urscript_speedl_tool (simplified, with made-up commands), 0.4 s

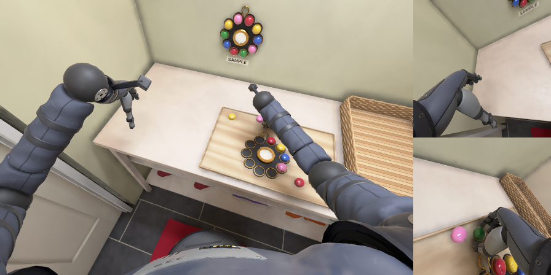R 291 659 509, 0 100 0, 94 0 35, 27, tips 15 18 124, 15 76 125, 6 43 74, -10 40 66, -21 40 59. L -230 434 390, 0 100 0, 13 0 -99, 96, tips 15 12 123, 21 -106 124, 4 -106 125, -13 -107 122, -28 -104 102. Camera 1480, 0 83 55, 100 0 0

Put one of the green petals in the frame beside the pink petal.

right: speedl(in_tool([0.000, 0.001, -0.002, 0.00, 0.00, 0.00]), a=5)
right: rq_move(210)
right: set_thumb([0.000, 0.012, 0.000])
right: set_index([-0.001, -0.014, 0.000])
right: set_middle([0.000, 0.000, 0.000])
right: set_ring([0.000, 0.000, 0.000])
right: set_little([0.000, 0.000, 0.000])
left: speedl(in_tool([0.000, 0.000, 0.000, 0.00, 0.00, 0.00]), a=5)
left: rq_move(0)
left: set_thumb([0.000, 0.000, 0.000])
left: set_index([0.000, 0.000, 0.000])
left: set_middle([0.000, 0.000, 0.000])
left: set_ring([0.000, 0.000, 0.000])
left: set_little([0.000, 0.000, 0.000])
